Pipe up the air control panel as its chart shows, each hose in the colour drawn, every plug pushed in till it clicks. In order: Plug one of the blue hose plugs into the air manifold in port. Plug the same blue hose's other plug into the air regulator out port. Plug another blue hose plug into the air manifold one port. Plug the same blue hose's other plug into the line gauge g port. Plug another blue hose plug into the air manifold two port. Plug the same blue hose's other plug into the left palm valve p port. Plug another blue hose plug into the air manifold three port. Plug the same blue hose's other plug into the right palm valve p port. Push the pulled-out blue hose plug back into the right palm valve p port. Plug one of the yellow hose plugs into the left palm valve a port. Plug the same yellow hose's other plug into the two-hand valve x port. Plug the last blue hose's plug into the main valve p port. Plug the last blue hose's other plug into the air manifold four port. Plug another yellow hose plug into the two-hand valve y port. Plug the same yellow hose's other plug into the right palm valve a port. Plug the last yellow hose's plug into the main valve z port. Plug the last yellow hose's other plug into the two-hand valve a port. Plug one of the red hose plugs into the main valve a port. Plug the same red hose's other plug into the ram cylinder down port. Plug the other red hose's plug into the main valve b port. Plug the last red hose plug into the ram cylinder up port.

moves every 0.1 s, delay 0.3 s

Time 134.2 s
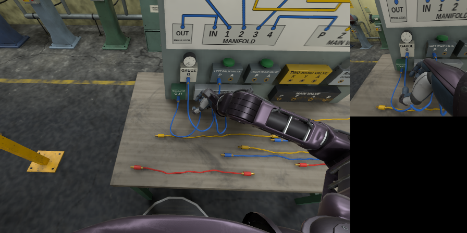C556 R512608333437577511527508596017t514519591i514560591m505537562r491534556l482533550e595583277 E502556

hold
R499499499
hold
B499499500
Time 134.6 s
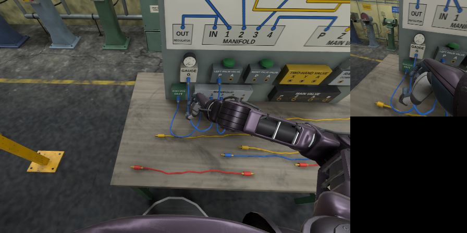C556 R508610331444582512516497599017t514519591i514560591m505537562r491534556l482533550e592585279 E502556

B500491500
B500478501
R502500500 B500465501
B500459501
B501461501
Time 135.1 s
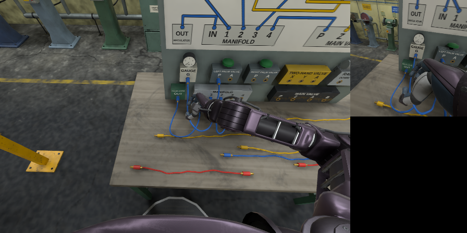C556 R508610330444582512516497599017t514519591i514560591m505537562r491534556l482533550e593585279 E502556

B501470501
B500486501
hold
hold
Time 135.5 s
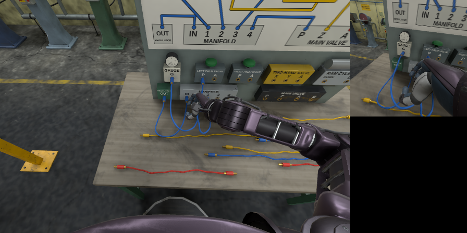C556 R507610331443582512516497599017t514519591i514560591m505537562r491534556l482533550e589585279 E502556

hold
hold
hold
hold
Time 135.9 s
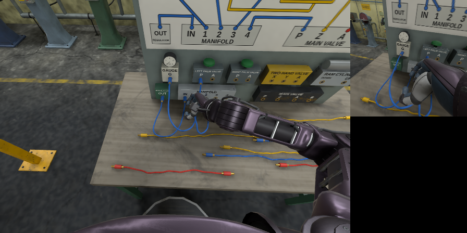C556 R507610331444582511516497599017t514519591i514560591m505537562r491534556l482533550e592586280 E502556

hold
R518508490
R539517481
R551522475500499500500
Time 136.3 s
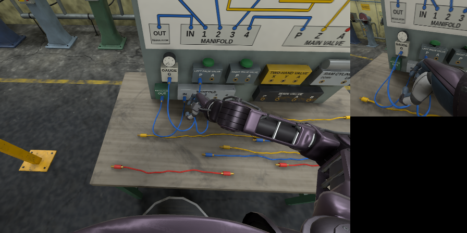C556 R508610330444582511516497599017t514519591i514560591m505537562r491534556l482533550e592585279 E502556

R549524475
R544529476
R539535478500499500500
R536539479
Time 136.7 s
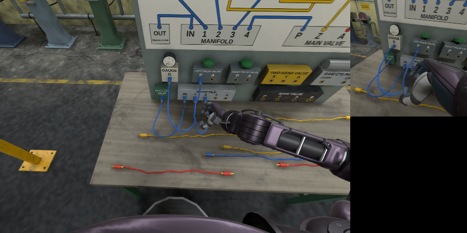C556 R522617324444582511515497599017t514519591i514560591m505537562r491534556l482533550e602581266 E502556

R535542479
R530544479499499500500
R523546481
R507543487499499499500e495518494
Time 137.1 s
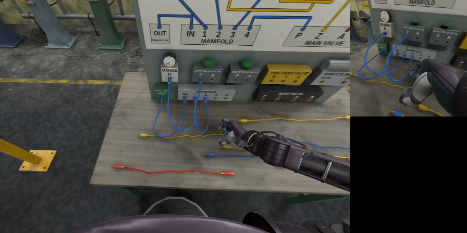C556 R539631315443582511514497599017t514519591i514560591m505537562r491534556l482533550e610574250 E502556

R493538493e491525500
R490523498
R495509500
hold
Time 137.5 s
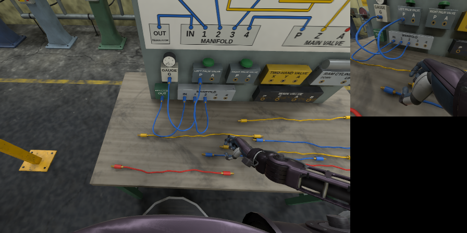C556 R545648308443582509512497599017t514519591i514560591m505537562r491534556l482533550e610576243 E502556

hold
hold
hold
hold
R499500501
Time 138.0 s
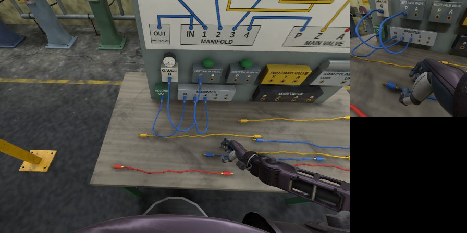C556 R544653308444582509512498599017t514519591i514560591m505537562r491534556l482533550e608581244 E502556

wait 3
R486507502500500493500
R474515502499501485500
R470518503498501483500
R475518501498501486500
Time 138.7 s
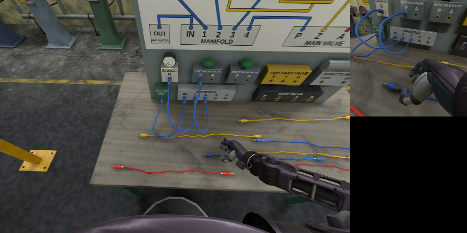C556 R544653308444582509512498599017t514519591i514560591m505537562r491534556l482533550e608581244 E502556

R485517501498500492500
R492516500499500496500
R496510500
hold
